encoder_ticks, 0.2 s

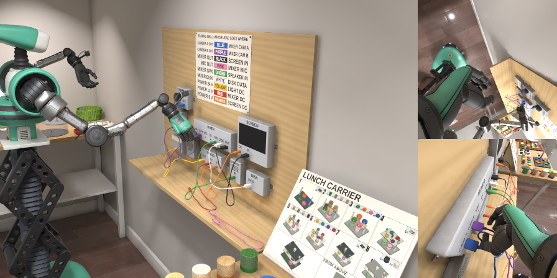R joints 42 19 0 76 -12 -89 94, 627 -436 212, 52 10 -85, -6 -99 -15, 11, tips 17 28 107, 18 64 108, 7 44 74, -10 40 66, -21 39 59. L joints -21 83 44 120 117 -75 134, 406 253 408, 35 -91 -21, -10 -25 96, 20, tips 15 -29 124, 21 -64 125, 4 -65 125, -12 -65 122, -28 -67 109. Torso joints 389. Base. Camera -285 -2025 737, 51 82 -28, 85 -53 1
2526,2264,2047,2918,1906,1030,3120,11,17,28,107,18,64,108,7,44,74,-10,40,66,-21,39,59,1805,2998,2544,3413,3379,1194,3571,20,15,-29,124,21,-64,125,4,-65,125,-12,-65,122,-28,-67,109,389,0,0,2048

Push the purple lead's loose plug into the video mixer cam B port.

2525,2264,2048,2920,1906,1029,3119,12,18,27,107,18,65,108,6,44,74,-10,40,66,-21,39,59,1804,2998,2544,3413,3379,1194,3571,20,15,-29,124,21,-64,125,4,-65,125,-12,-65,122,-28,-67,109,389,0,0,2048
